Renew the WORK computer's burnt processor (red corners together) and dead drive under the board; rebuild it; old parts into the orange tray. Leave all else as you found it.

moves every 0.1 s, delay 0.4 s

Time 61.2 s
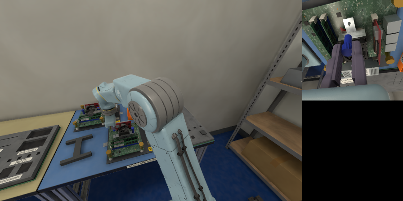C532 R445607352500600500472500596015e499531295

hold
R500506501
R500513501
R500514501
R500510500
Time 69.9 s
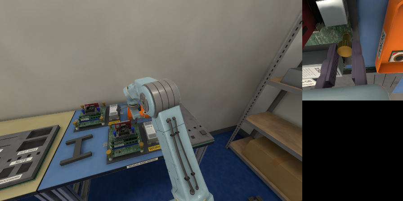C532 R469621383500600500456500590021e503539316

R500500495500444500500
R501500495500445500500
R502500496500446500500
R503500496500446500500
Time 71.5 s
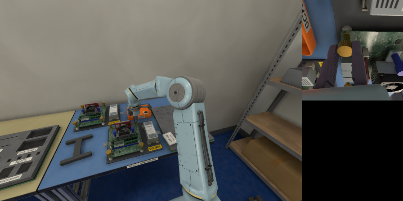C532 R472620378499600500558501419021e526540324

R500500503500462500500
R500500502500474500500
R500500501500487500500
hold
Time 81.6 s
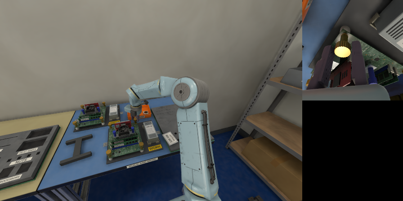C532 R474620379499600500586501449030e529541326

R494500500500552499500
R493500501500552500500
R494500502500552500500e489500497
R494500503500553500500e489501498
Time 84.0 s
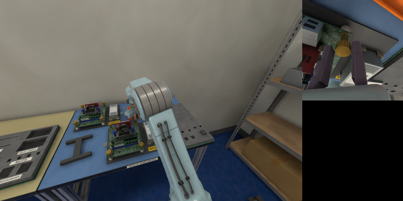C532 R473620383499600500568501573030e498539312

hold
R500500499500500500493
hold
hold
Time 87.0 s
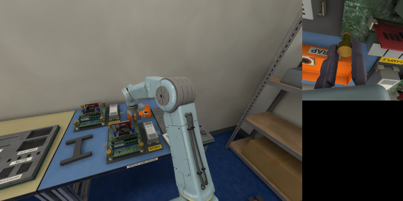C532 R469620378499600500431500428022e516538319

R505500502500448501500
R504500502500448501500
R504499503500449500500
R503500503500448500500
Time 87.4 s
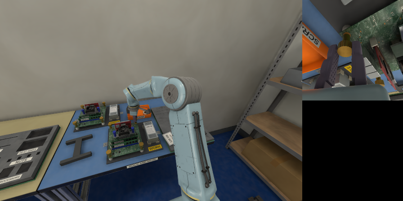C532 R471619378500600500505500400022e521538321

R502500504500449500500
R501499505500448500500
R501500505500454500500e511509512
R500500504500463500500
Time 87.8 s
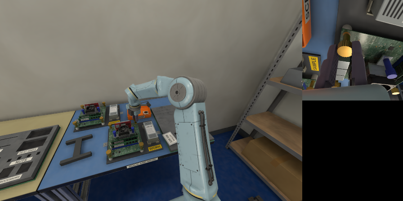C532 R473619379500600500575500433022e526540324

R500500502500477500500
R500500501500490500500
R500500500
hold
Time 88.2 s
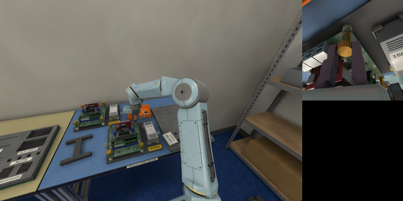C532 R473619380500600500600500503022e531543329

hold
R500495500
R500489499
R501483499500502500500
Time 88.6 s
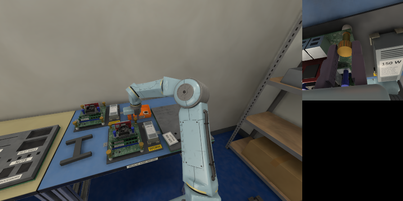C532 R473619381500600500597500524022e532544330

R503481499500507500500
R511484498500521500500
R518490496500536500500
R522494494500543500500
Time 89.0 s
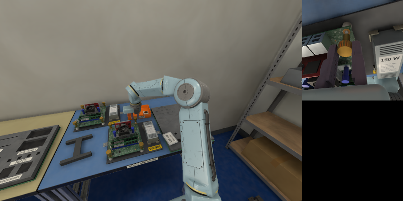C532 R473616381500600500597500524022e532544329

R523497494500545500500
R523499494500545500500
R523500495500545500500
R523501495500546500500
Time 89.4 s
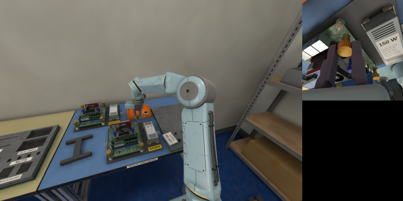C532 R479610379499600500599501484022e533539323

R523501494500546500500
R522502494500546499500
R522502495500546499500
R523503495500546500500
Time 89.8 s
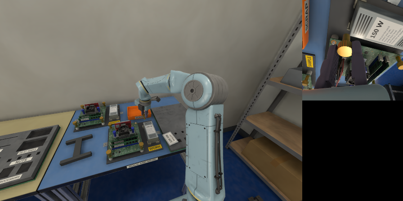C532 R489610377499600500566501425022e534534315

R523503494500546500500
R522504494500545500500
R522506494500545500500
R523507494500545500500
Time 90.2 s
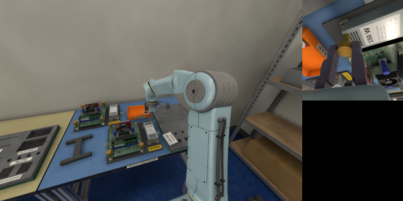C532 R499611375500600501501501400022e534530308

R522509495500543500500
R516511497500532500500
R508512498499518500500e504502503
R503508499499508499500
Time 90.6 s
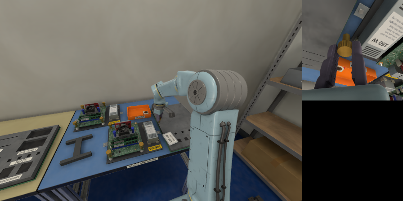C532 R509613372499600501437500422022e534528303

hold
hold
hold
R500506500
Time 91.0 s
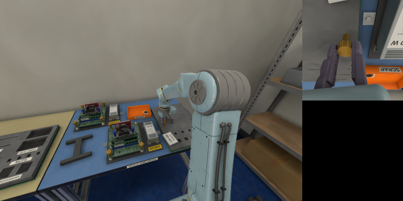C532 R515618371500600500411500455022e534527302

R500511500501500501500
R500511500
R500508500500500500500
R499505500
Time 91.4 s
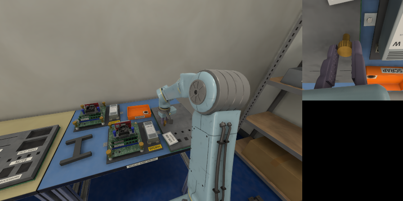C532 R515618371500600500411500455022e535528302

hold
hold
R500501500500500500510
hold
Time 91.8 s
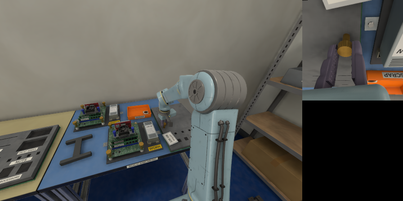C532 R515623371500600500411500455022e535528304

hold
hold
hold
hold
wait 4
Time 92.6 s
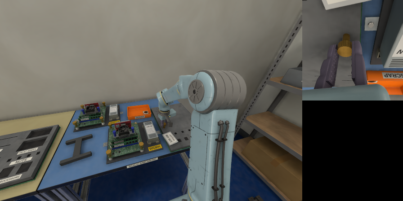C532 R515623371500600501411500455022e535529304

R499498499
R498495499
R498488499
R499482499500502500500
R496480495500511500500
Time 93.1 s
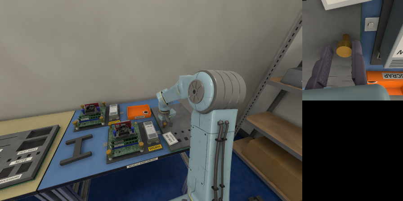C532 R515623371500600501411500455032e535529305

R492482491500522500500
R488486485500534500500
R486491482500543500500
R484495481500545500500
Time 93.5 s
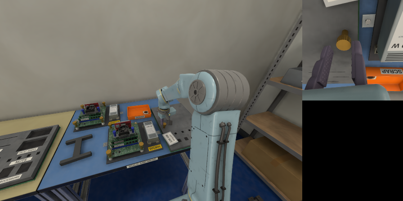C532 R514618370500600501410500456032e534527302

R485496482499545501500
R485497482499545501500
R485498482500544500500
R485498482500544500500
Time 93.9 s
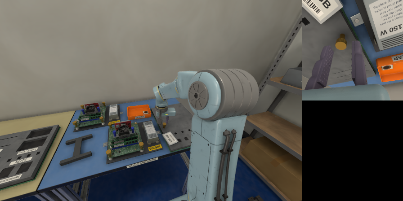C532 R510612364500600501400500503032e531525294

R486498482500544500500
R486500483499543500500
R486500483499542500500
R486501483500542500500
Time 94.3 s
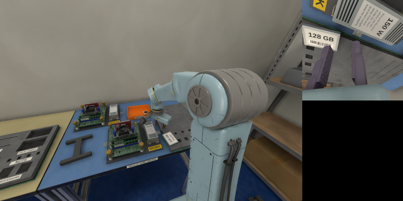C532 R503610356500600501424499565032e528523288

R486501482500542500500
R486502482500542500500
R486503483500542500500
R487504484500539501500
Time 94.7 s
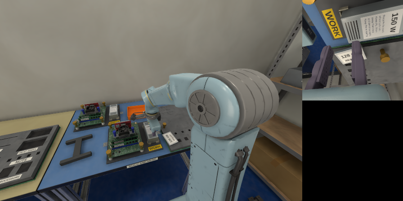C532 R497610348500600500480500598032e527522283

R489507487500533501500
R492509490500525500500
R495506495500514500500
hold
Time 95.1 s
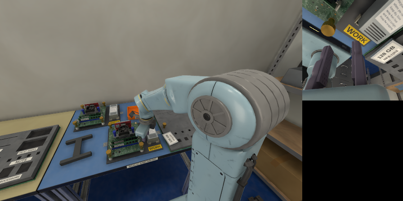C532 R490611341500600500543500590032e526522279

R500500500
hold
R500501500
R500505500
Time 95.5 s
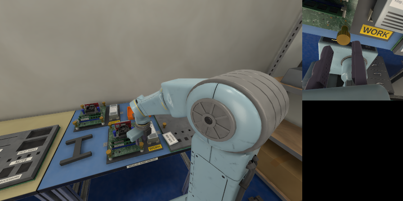C532 R487614336500600500573500568032e526522278

R500510500
R501513500
R500513500
R498510499
R497506498
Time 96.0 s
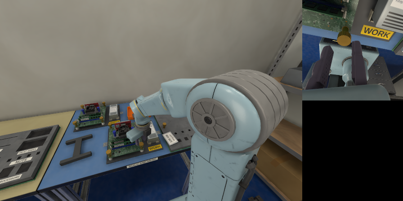C532 R487615336499600500573500568032e526522278

R498502498
hold
hold
R500500499500500500468
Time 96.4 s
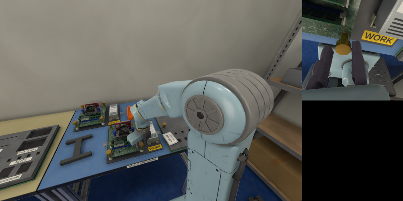C532 R487620336500600500573500568032e524522281

hold
hold
hold
hold
hold
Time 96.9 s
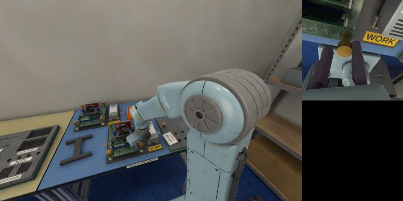C532 R486621336500600500573500568029e524522281

R500500500
hold
hold
R499500501500488500500
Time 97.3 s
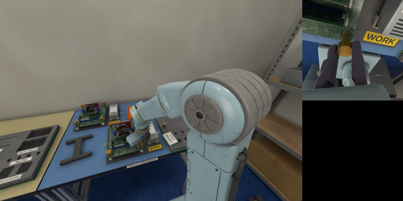C532 R486621336500600500573500568022e524522281

R498500501500474500500
R497500502500462500500
R496500502500454500500
R496500501500450500500
R495500500500448500500
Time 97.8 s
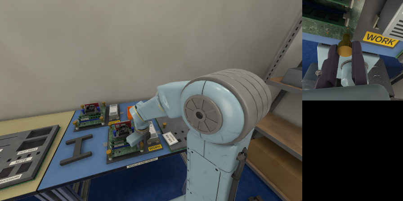C532 R486621336499600500569500573021e524522282

R495500499500448500500
R496500499500448500500
R496500498500449500500
R497500497500449500500e503500503
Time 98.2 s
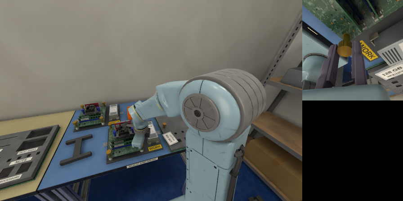C532 R484621336499600500510500600021e524522283

R497500496500449500500
R498500496500450500500
R499500496500450500500
R500500496500450500500
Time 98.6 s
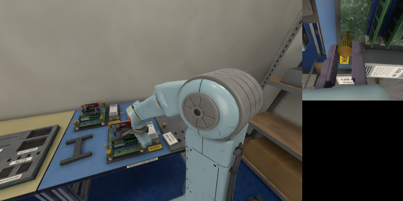C532 R482621336499600500436500577021e524523284

R501500496501451500500
R501500496501450500500
R502500496500451500500
R503500497500452500500
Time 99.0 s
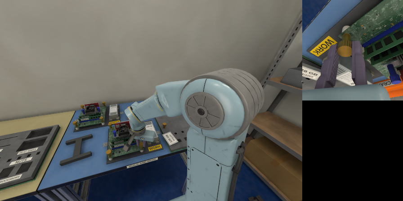C532 R482621334500600500401500510021e525523284

R503500497500451500500
R504500498500452500500
R504500499500452500500
R504500500500452500500
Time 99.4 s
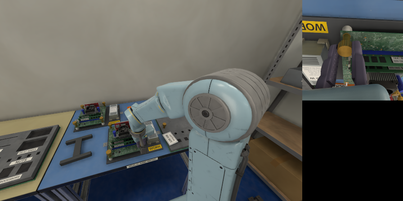C532 R482621332500600500420500440021e526522282

R504500500500452500500
R504500501500452500500
R504500502500452500500
R504500503500452500500
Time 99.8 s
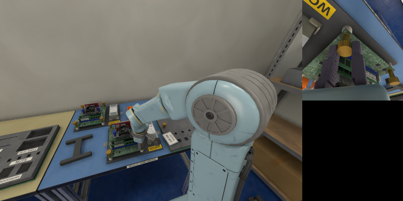C532 R484621331500600500481500402021e526522281

R503500503500452500500
R502500503500453500500
R502500504500452500500
R501500504500453500500
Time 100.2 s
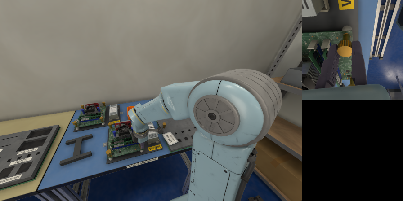C532 R485621331500600500551500414021e527522281

R501500504500460500500
R500500503500469500500
R500500502500483500500
R500500500500495500500
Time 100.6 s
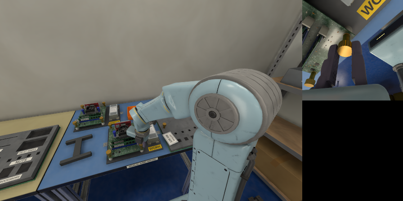C532 R487621333500600500595500470021e528522282

R500500500
hold
R500500500500500500510
R500500500500500500508
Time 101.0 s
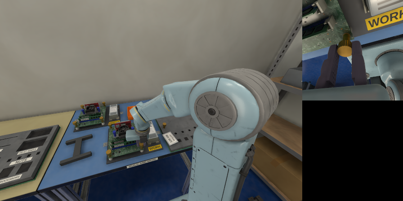C532 R487621334500600500599500516021e528522283

hold
hold
R500500500500502500500
R501500499500512500500
R503500497500523500500
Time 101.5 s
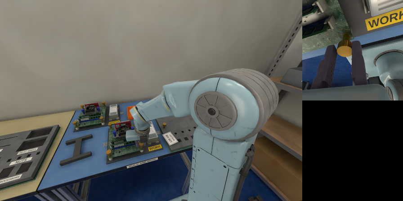C532 R487621334500600500599500516030e528522283

R502500495500535500500
R499500495500545500500
R497500495500548500500
R497500495500548500500
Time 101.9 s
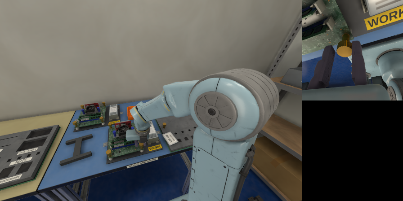C532 R487621334500600500600500508029e528522282

R497500496500548500500
R495500497500547500500
R495500497500547500500
R494500498500546500500
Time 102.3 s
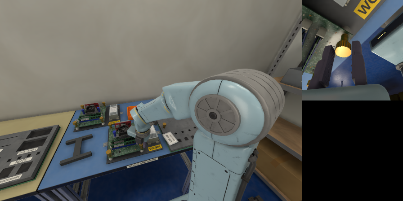C532 R487621332500600500586500449029e528522280

R495500500500546500500
R495500501500547500500
R494500501500547500500
R494500502500547499500
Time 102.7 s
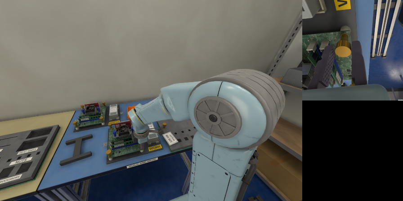C532 R485621330499600500530500405029e527522279

R495500504500547499500
R496500504500548500500e500501507
R497500505500548500500
R498500506500549500500
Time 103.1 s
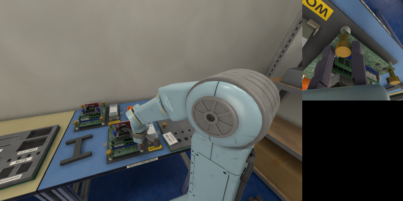C532 R483621330499600500461500408029e526522280

R498500506500550500500
R500500505500550500500
R501500506500550500500
R502500506500551500500
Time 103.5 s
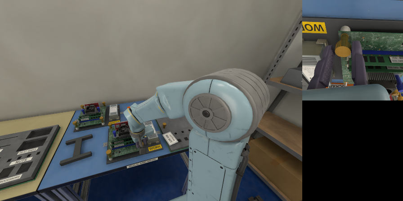C532 R481621332500600501410500457029e525522283

R503500505500552500500
R504500505500552500500
R505500504500552500500
R506500503500552500500
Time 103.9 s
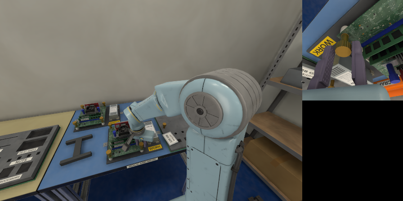C532 R481621335500600500405500531029e524523285

R506500501500552500500
R506500500500552500500
R506500499500552500500
R506500498501552500500
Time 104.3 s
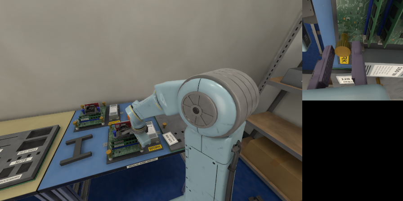C532 R483621337500600500455500589029e524523285

R505500497501548500500
R502500495500538500500
R500500496500526500489
R500500498500513500500
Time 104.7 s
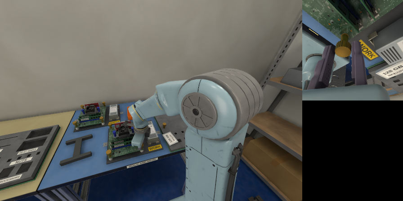C532 R485621337500600500533500594029e524523284

R500500499
R500500499500500500493
hold
hold
